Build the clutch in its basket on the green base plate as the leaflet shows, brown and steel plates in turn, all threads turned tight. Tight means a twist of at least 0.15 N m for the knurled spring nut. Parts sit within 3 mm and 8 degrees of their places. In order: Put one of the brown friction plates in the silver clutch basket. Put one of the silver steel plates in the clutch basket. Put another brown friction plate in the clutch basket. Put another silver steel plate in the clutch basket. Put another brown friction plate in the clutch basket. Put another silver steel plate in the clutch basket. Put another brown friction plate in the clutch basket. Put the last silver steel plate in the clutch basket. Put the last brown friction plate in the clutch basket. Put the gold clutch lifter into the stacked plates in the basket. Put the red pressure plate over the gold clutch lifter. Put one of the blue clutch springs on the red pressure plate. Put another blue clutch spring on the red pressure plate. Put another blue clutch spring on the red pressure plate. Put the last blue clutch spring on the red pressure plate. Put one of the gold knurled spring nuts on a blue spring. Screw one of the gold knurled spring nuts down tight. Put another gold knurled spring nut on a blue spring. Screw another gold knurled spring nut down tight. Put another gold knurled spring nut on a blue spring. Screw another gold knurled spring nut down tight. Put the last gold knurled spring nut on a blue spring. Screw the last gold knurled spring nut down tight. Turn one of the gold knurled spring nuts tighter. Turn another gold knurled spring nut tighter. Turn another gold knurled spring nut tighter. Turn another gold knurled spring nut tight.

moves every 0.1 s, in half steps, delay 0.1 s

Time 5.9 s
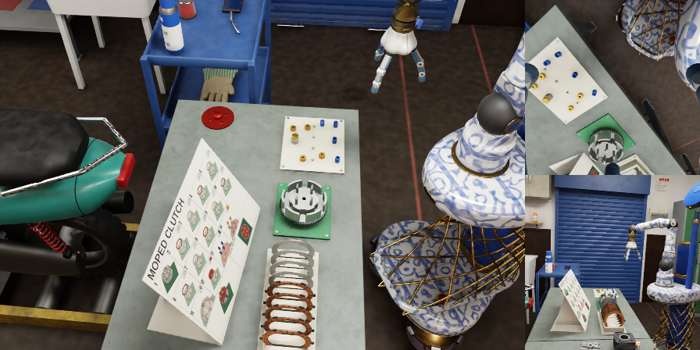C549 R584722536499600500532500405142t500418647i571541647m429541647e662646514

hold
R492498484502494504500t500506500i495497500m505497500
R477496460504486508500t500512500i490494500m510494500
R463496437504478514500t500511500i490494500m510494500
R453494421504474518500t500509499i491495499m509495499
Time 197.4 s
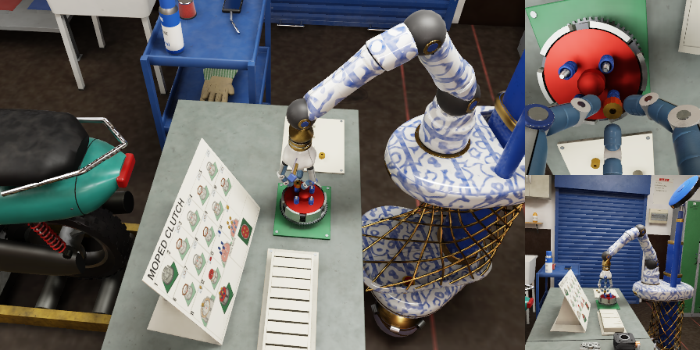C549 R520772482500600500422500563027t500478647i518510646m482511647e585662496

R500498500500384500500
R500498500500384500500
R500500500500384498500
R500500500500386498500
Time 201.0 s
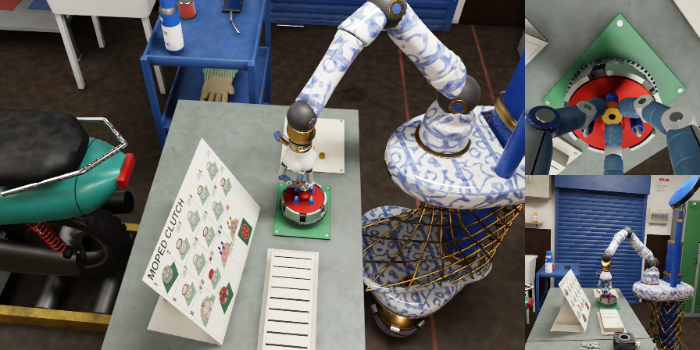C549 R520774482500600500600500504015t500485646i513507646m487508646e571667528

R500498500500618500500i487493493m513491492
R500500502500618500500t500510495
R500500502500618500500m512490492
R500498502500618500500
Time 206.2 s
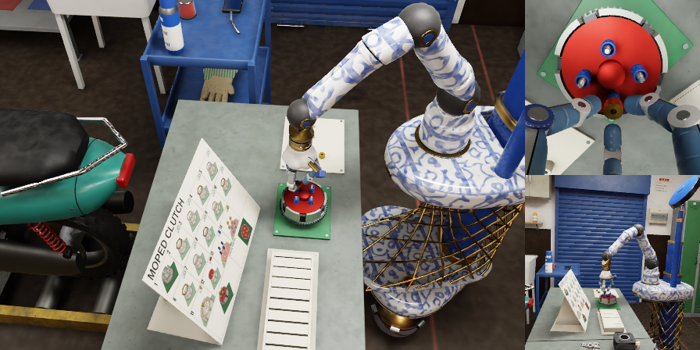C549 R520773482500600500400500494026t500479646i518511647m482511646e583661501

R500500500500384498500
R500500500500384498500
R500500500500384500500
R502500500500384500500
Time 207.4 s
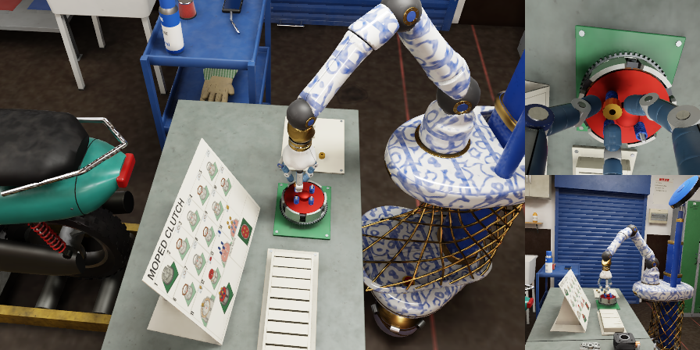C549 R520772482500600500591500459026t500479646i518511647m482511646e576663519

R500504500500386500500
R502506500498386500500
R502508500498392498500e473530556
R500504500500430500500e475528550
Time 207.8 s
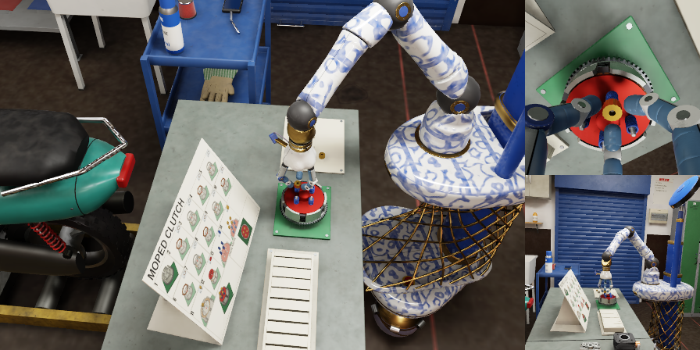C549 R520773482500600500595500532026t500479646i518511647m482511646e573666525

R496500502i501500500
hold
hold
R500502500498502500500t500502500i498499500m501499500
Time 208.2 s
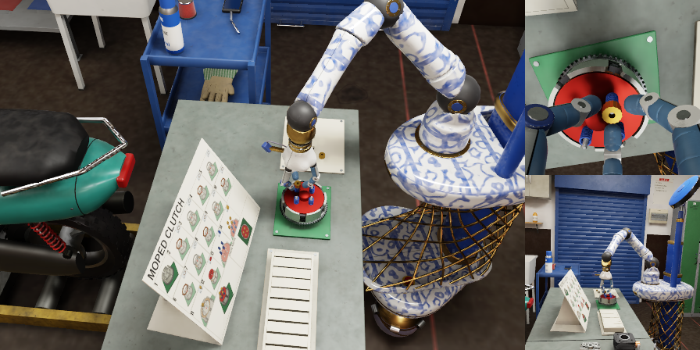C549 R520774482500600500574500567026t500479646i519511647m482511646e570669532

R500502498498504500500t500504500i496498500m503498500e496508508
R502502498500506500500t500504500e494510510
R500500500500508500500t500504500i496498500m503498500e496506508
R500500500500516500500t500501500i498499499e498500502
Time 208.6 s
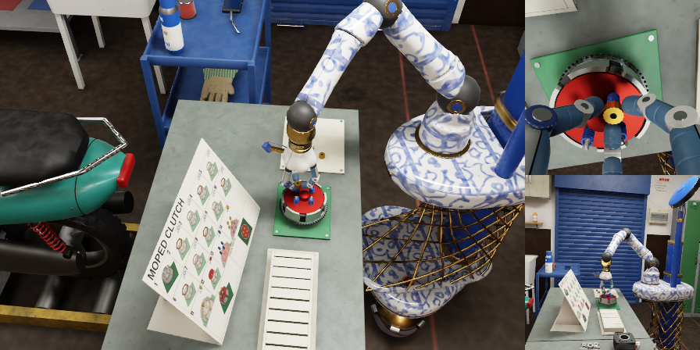C549 R520774482500600500576500565020t500482646i516509647m484509646e569670533

R500500500500530500500t500505498i493496496m506496497
R500500500500564500500t500508496i488493494m511494494
R500500500500598500500t500509496i488493494m512493494
R500500500500614500500t500509496i487494494m511493494
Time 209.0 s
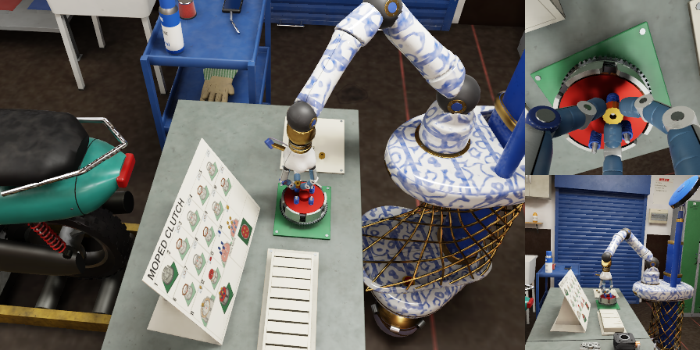C549 R520775482500600500590500544015t500485646i514507646m487508645e569669532

R500498500500616500500t500510495i486493492m512492493e517480458
R500498500500618500500
R500498500500618500500
R500498500500618500500i486494493
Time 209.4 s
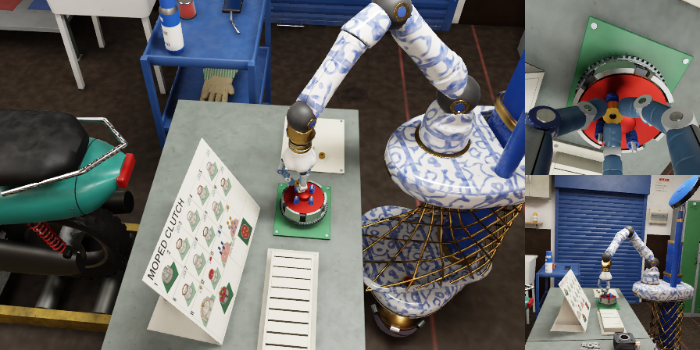C549 R520775482500600500592500462014t500485646i514507646m487507645e573665524

R502500500502618498500
R502498500502618498500
R500498500500616500500
R502500500500616500500
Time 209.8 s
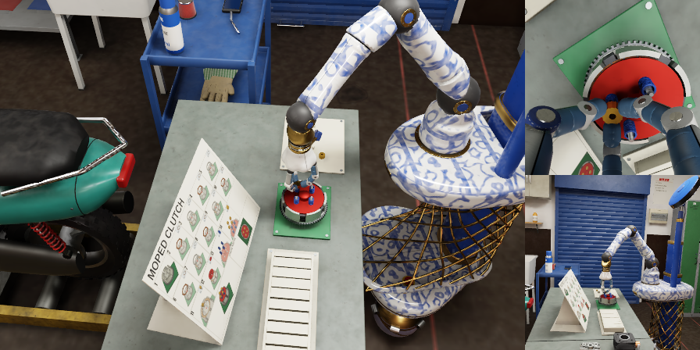C549 R520775482500600500530500405014t500485646i513507646m487507645e576663517

R502498500500618500500
R500498500502618500500
R500500500502616500500
R500500500500616500500
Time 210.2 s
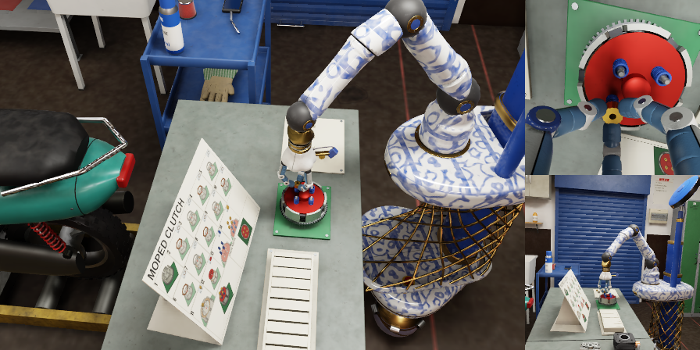C549 R520775482500600500447500415014t500485646i513507646m487507645e578662511

R500498500500618500500
R500498500500618500500
R500500500502618500500
R500500500502618500500
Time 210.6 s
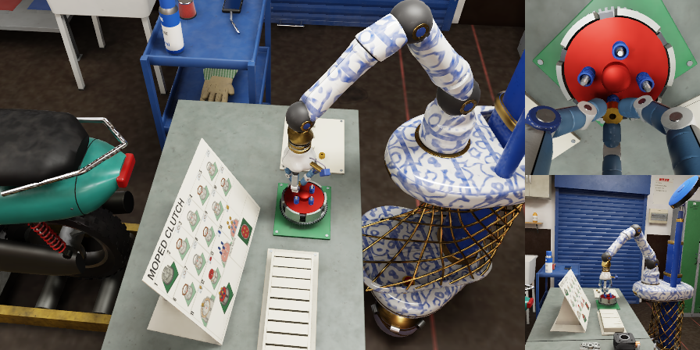C549 R520775482500600500403500474014t500485646i513507646m487507645e580662505

R500498500502618502500
R500498500500616502500
R500500500500616500500
R500500500500618500500
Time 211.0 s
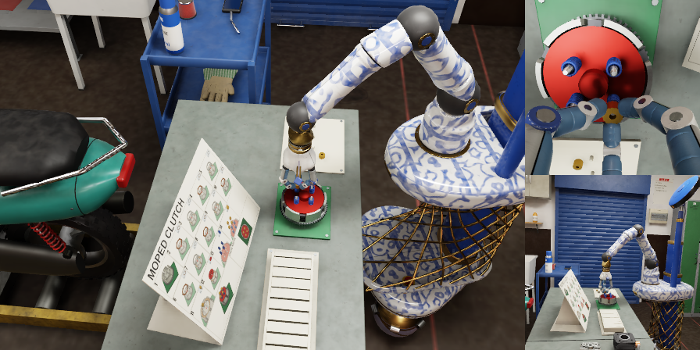C549 R520775482500600500418500557014t500485646i513507646m487507645e582662499

R500498500502618500500
R500498500502618500500
R500500500502618500500
R500500500502616502500
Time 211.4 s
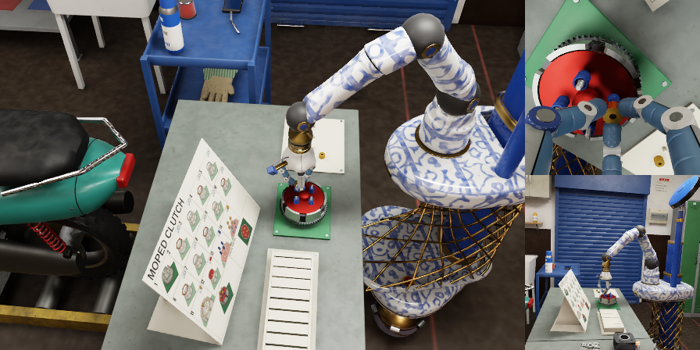C549 R520775482500600500500500600014t500485646i513507646m487507645e584663492

R500498500502616502500
R500498500500618500500
R500500500500618500500
R500500502502618500500
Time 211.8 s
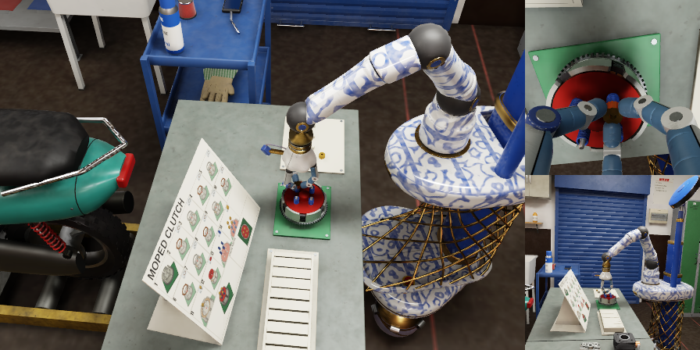C549 R520775481500600500576500565014t500485645i513507646m487507645e586665486

R500500502502610500500i487493493e515528444
R500498502502570500500
R500498500
hold
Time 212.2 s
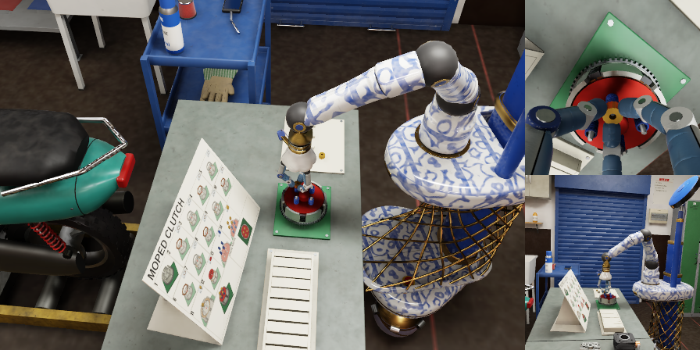C549 R520775481500600500600500498014t500485645i513507646m487507645e589669477

hold
R500498502500496500500t500505498i493496497m506497497e502504494
R500498502500490500500t500501500i499500500m500500501e504506490
R500492502500472500500t500499500i501500500m499500500e506502494
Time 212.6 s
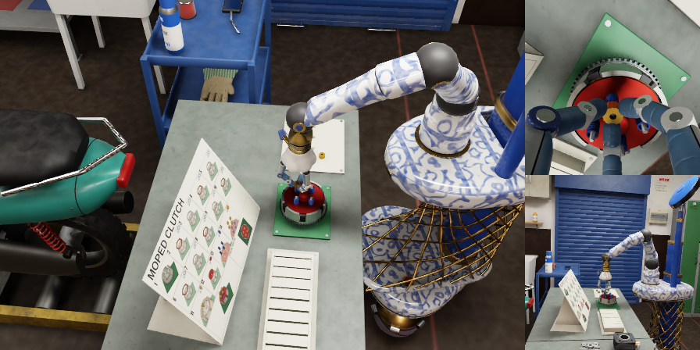C549 R520775481500600500600500497014t500485646i513507646m486507645e589670476

R500488500498450500500t500498500i502501500m499500500e504492506
R500490500498422500500t500498499m499501499
R502494500500400500500t500498499i502501499m499501499
R502498500500388500500t500497500i503501500m498502500e491478542
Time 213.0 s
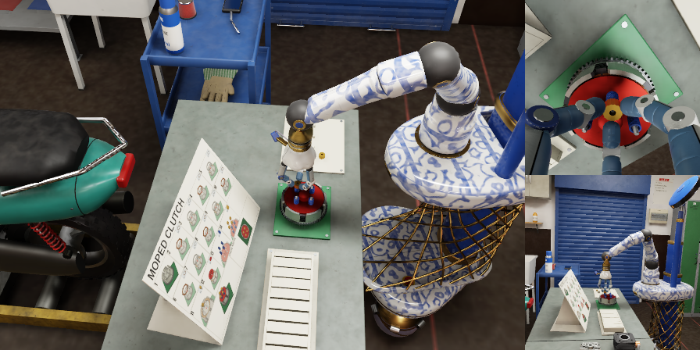C549 R520773481500600500595500532019t500483646i515509646m485508646e590669477

R500498500500386500500t500497501i503502500
R498498502498388500500m498502501
R500498500498388498500
R502498500500388498500
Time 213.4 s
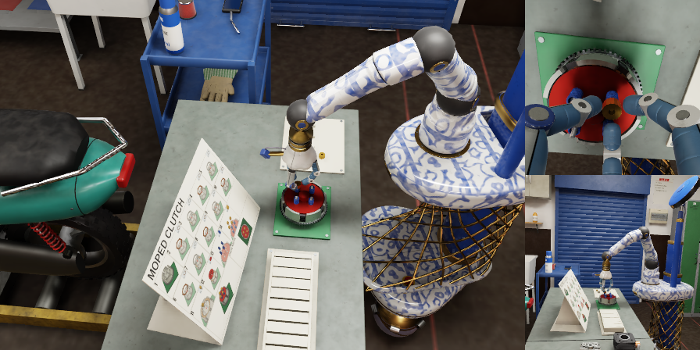C549 R520773482500600500541500591025t500480646i518510646m483510646e588665485

R500500500500388500500t500499500
R500500500498388500500
R500500500498388500500
R500500500498388500500
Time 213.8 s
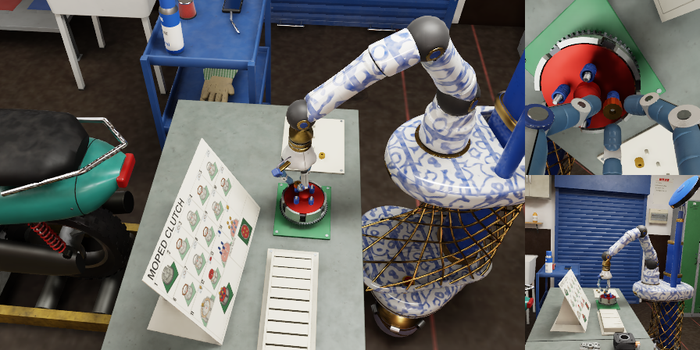C549 R520773482500600500470500595026t500479646i518511646m482510646e586663492

R500502500500388500500
R500506502500388500500
R500508500500394498500
R500506500500434498500
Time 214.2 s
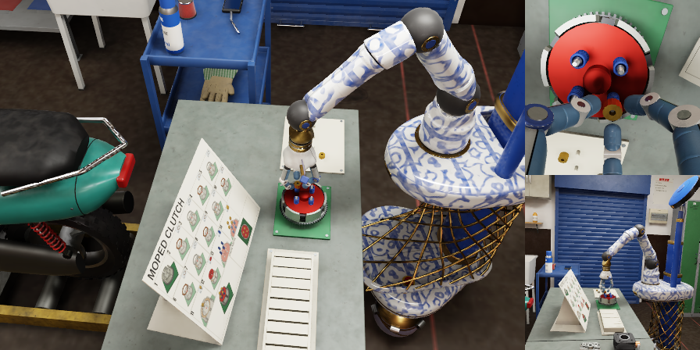C549 R520773482499600500406499533027t500479646i518511646m482511646e584662498

R500502500500476500500
hold
hold
R500502500500502500500t500502500i499499500m502499500
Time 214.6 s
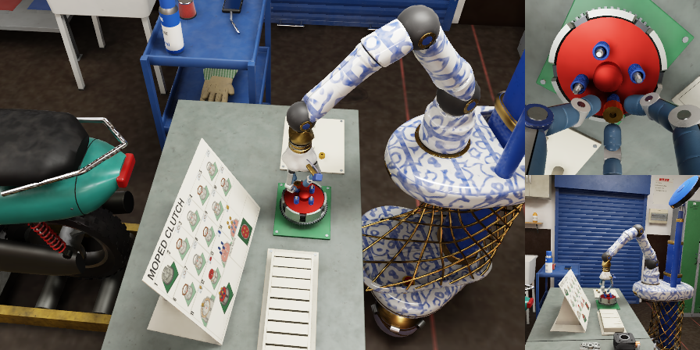C549 R520774482500600500400500504027t500479646i518511646m482511646e582662500

R500502500500504500500t500504500i497498500m504498500
R500502500500506500500
R500500500500508500500t500504500i496498500m504498500
R500500500500516500500t500504500i496498500m503498500
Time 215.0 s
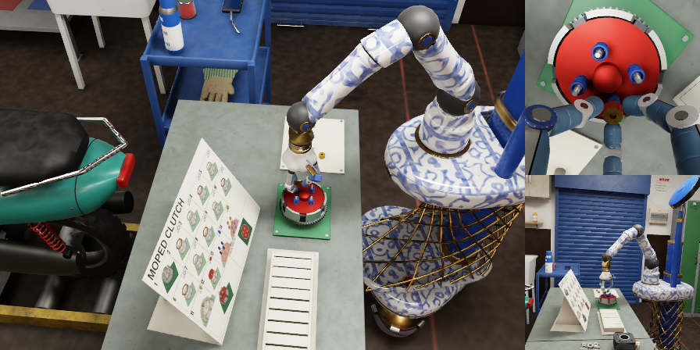C549 R520774482500600500400500506021t500482646i516509646m485509646e582662499

R500500500500528500500t500501500i499499500m502499499
R500500500500556500500t500504498i495497497m507496496
R500500500500582500500t500507496i490495494m511493494
R500500500500594500500t500509495i488495493m511492493
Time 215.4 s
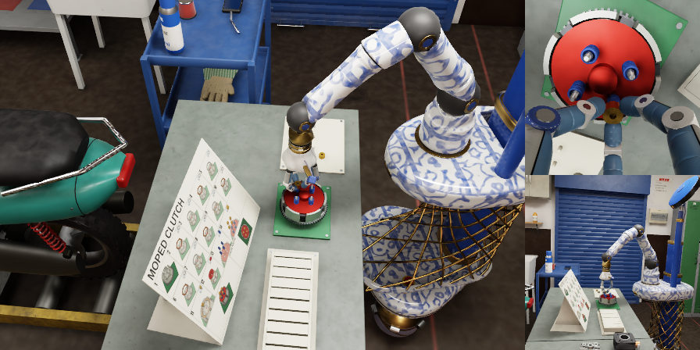C549 R520775482500600500404500529016t500484646i515507646m487508646e583662498

R500498500500596500500t500510495i487494493m512492493
R500498500500598500500t500511494i485494492m514491491
R500498500500598502500m514490491
R500498500502598502500
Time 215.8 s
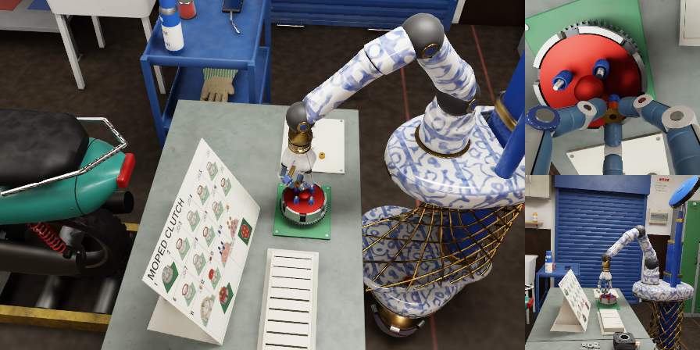C549 R520775482501600500446501584014t500485645i514506645m488508646e584663493

R500498500502596500500
R500498500500596500500
R500498502500596500500
R500498502502586500500
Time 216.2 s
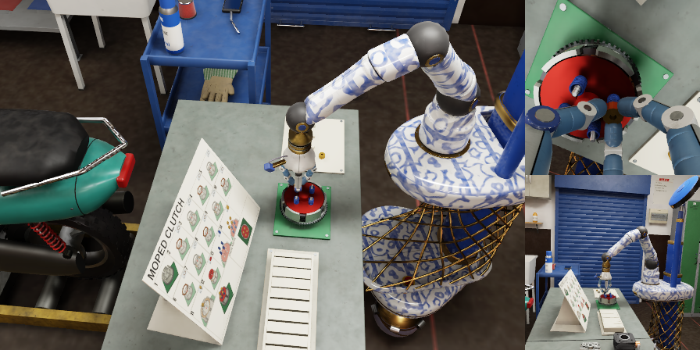C549 R520775481500600500505500600014t500485645i514506645m488508646e586665487

R500498500502576500500i484496492
R500498500500572500500t500509496i486498494m510490493
R500498502500568500500t500507496i488499494m509490494
R500498500502542500500t500507497i488500495m508491495
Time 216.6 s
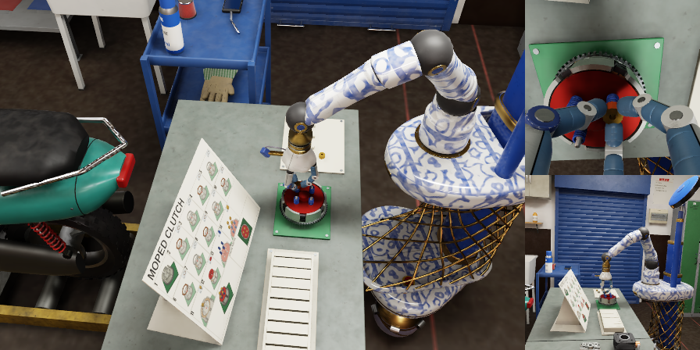C549 R520775481500600499567500574014t500485645i514506645m488509646e587666483

hold
R502498500500502500500m509490494
Rt500509496i486498494m511489493
Rt500507497i489497495m509491494
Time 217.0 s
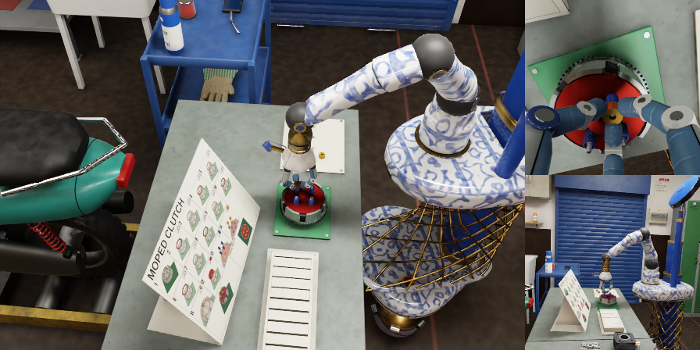C549 R520775481500600500580500560014t500485645i514506645m488508646e588667481

R500496500t500503499i496499499m503497499
Rt500499500i500501500m499501500
R500494500i501501500m499501500
R502490504t500498499i501501499m498501499
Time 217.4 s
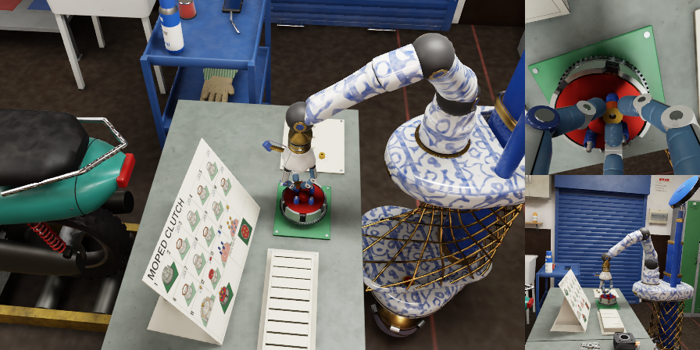C549 R520774481500600500580500560016t500484646i515506646m487509646e588667481

R508476514t500498499i502502499m498501499
R516466532t500495500i504503500m495502500
R529484560t500495501i504504501m494502501
R537510579500496500500t500496501i503503501
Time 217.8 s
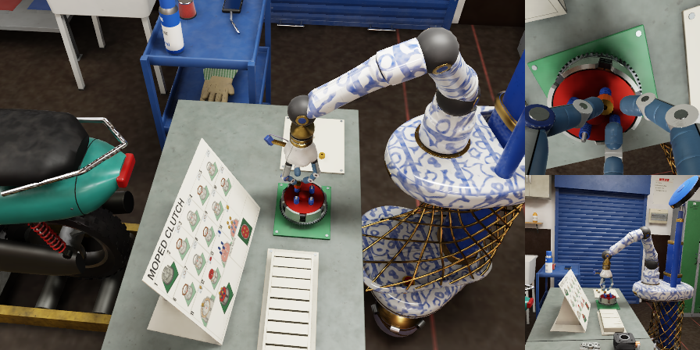C549 R521771483500600500580500560020t500482645i516507645m485510646e590664484

R533520572500474500500i502502501
R527518554500448500500
R521516544500420500500i501501500
R519516542500402500500i501501500
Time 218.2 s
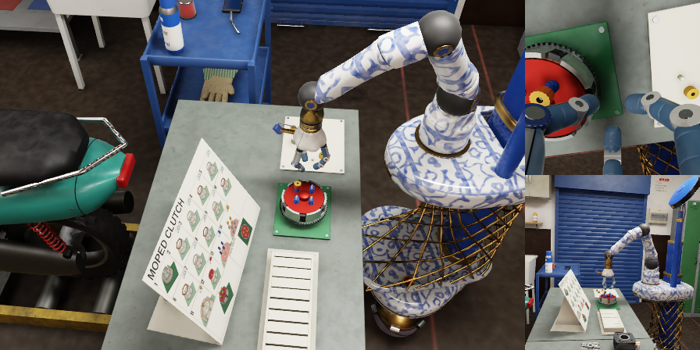C549 R528773499500600499567501574030t500477646i520511646m480512646e591659492

R519516542500396500500
R521516540500394500500t500499500
R521516540500394500500
R519518542500394500500
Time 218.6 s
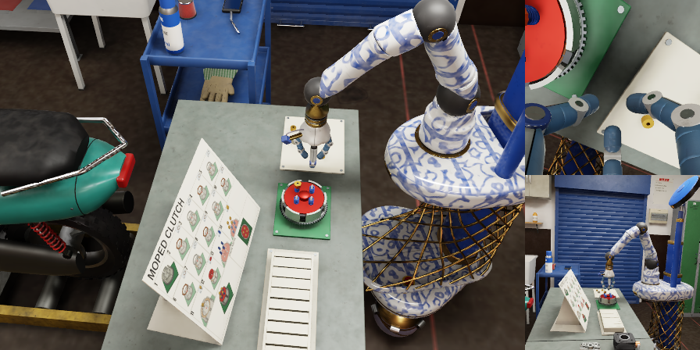C549 R532777508500600500500500600031t500477646i521512646m480512646e590657501

R519518540500394500500
R519518540500392500500
R519518538500392500500
R519518538500394498500
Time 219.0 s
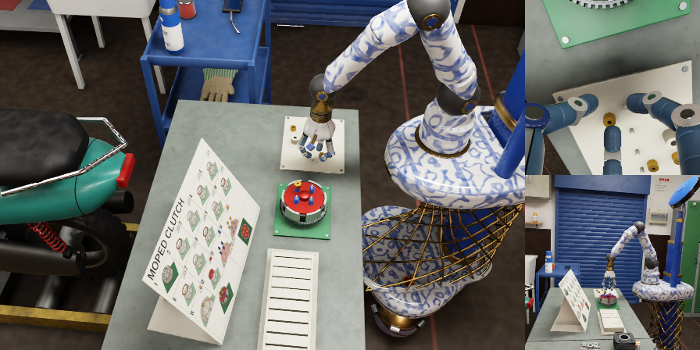C549 R536781517499600500429500570032t500476646i521512646m480512646e588656510

R517516536500394498500
R514516532498394500500
R512516526498394500500
R510516518500398500500
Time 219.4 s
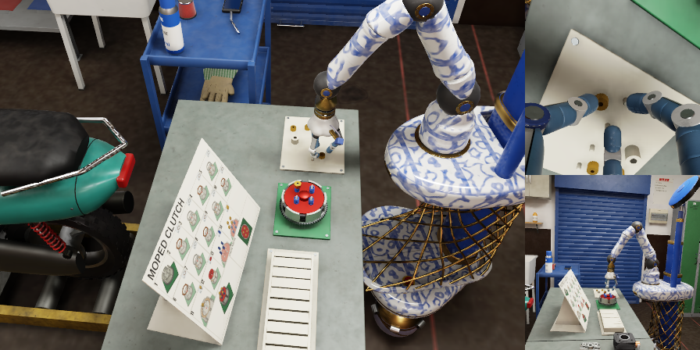C549 R540784524500600500400500500032t500476646i521512646m480512646e587656519

R508516514500412500500
R506514514500430500500
R504510510500460500500
hold
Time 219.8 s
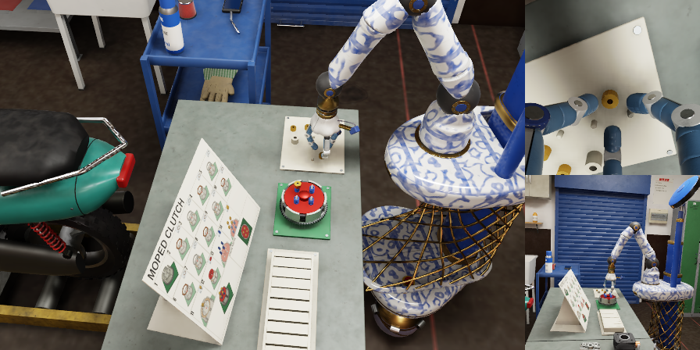C549 R542788528500600500420500439032t500476646i521512646m480512646e585657526

hold
hold
R500514500t500502500i499500500m501499500
R498528498i496498499m504497499
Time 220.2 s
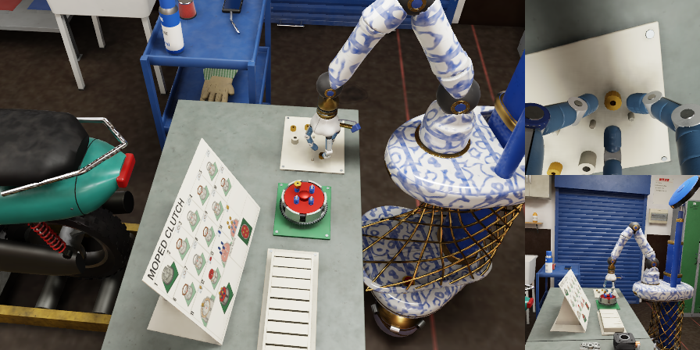C549 R542788528500600500424500435032t500476646i521512646m480512646e585657526

R498530498t500501500i499499500m501500500
R500522500t500503499i496497498m505497498
R502512502t500500501i501501501m499501501
Ri501501501m498501501
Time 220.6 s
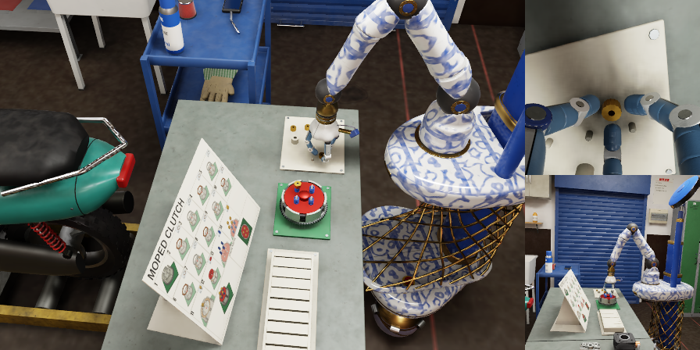C549 R542794528500600500424500435026t500478646i519510646m482510646e580660527

R500500500
hold
Rt500504500i498499500m503498500
Rt500506500i496498500m505497500
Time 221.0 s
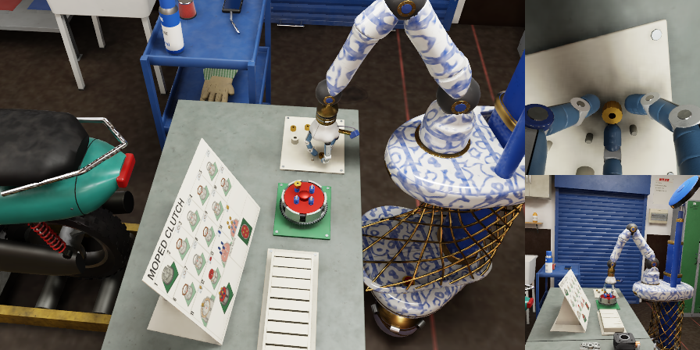C549 R542795528500600500424500435028t500478647i519511647m481511647e580660527

Rt500506500
Rt500504500i496498500m504498500
Rt500503498i497498498m504498498
Rt500508496i491495495m509495495
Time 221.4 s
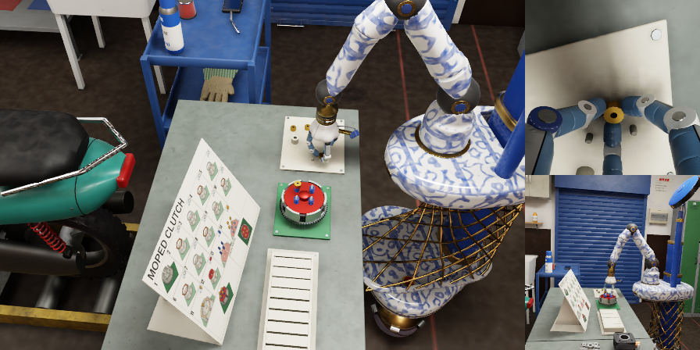C549 R542795528500600500424500435018t500484647i515509647m486508647e580660527

R500496498t500511495i486492493m514492492
R498472494t500511495i486492493m514492492
R494450486500496500500
R486450466500474500500i486492492e532480480
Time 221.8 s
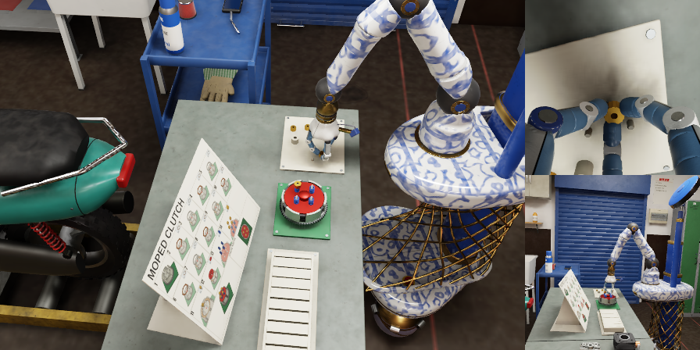C549 R541791527500600500424500435014t500486646i514508646m488507646e582659526

R477462448500446500500
R475468438500420500500
R475468440500402498500
R475468440500394498500
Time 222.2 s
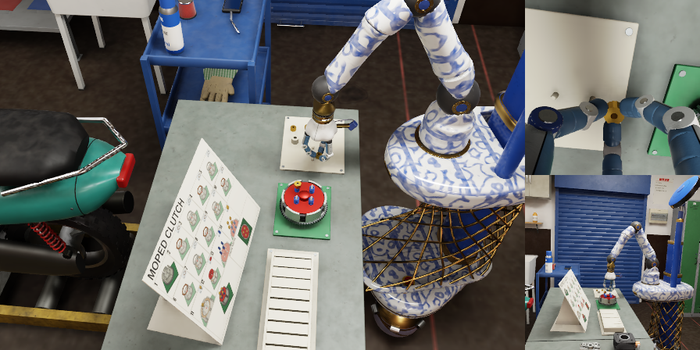C549 R537782516500600500460500408014t500486646i514508646m488507646e587656523

R473470438498394500500
R473470438498394500500
R473470438498392500500
R475472436498392500500
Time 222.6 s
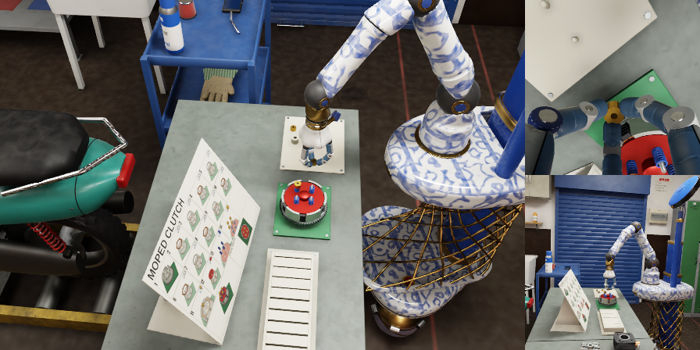C549 R532776503500600500537500407014t500486646i514508646m488507646e586656523

R475472436498394500500
R473472436500394500500
R473476436500394502500
R473482436498392500500
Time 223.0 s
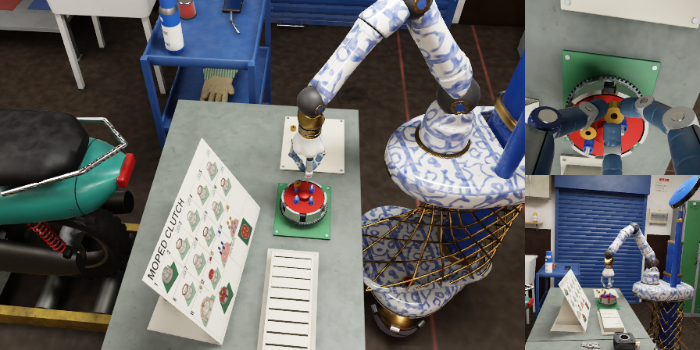C549 R526770490500600501592500461014t500486646i514508646m488507646e583658524

R475488438498392500500
R477496444498392500500
R481502450498396500500i486491492m514494493
R485510462498412500500e458538515
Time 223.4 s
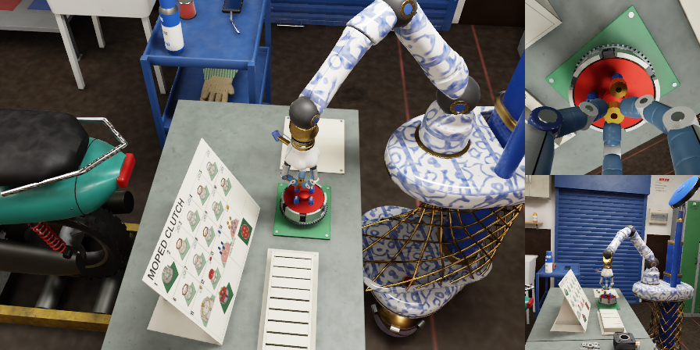C549 R521768477501600500592499538014t500486646i514508646m488507646e575664524

R488514472498432502500e456542527
R492510484498460502500e472530522
Re490512508
hold
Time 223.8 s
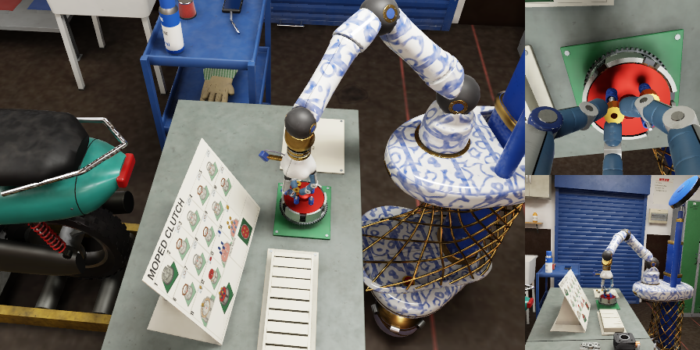C549 R519770472500600500569500573013t500486646i514508646m488507646e567672528

hold
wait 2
R502502500
R502506498502500502500e494506502
R502508498e490510504
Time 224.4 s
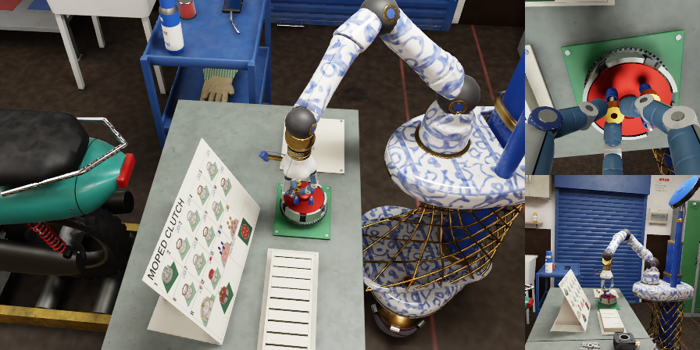C549 R519770472500600500569500572013t500486646i514508646m488507646e567672528

R500510498e490510506
R502510500e492508504
R502510500e496506502
R500510500e496506500
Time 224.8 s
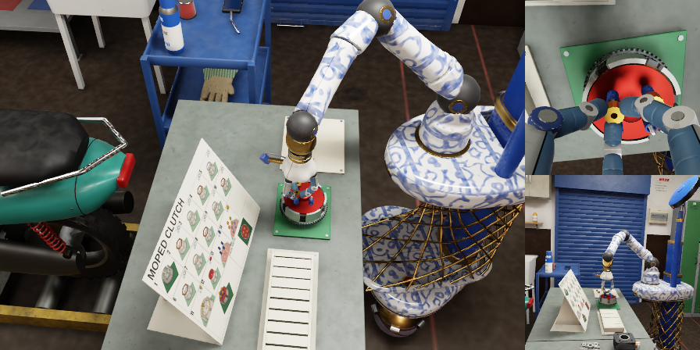C549 R520772471499600501569500572013t500486646i514508646m488507646e565674529

R500510500e496506498
R500508500e498502500
Re498502500
hold
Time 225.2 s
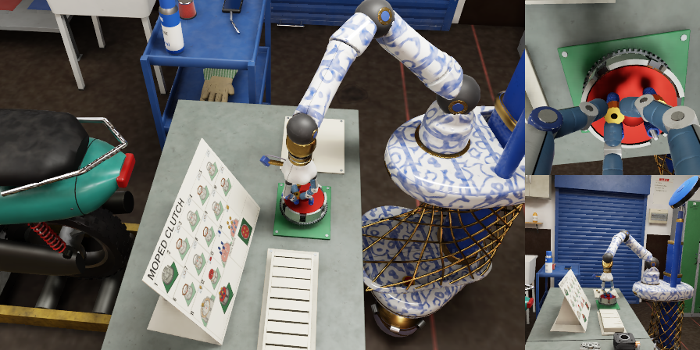C549 R520774471499600501569500572013t500486646i514508646m488507646e565674529

Ri485493492m512493493
hold
R500502500500508500500
R500502500498524500500
R500502500498544498500
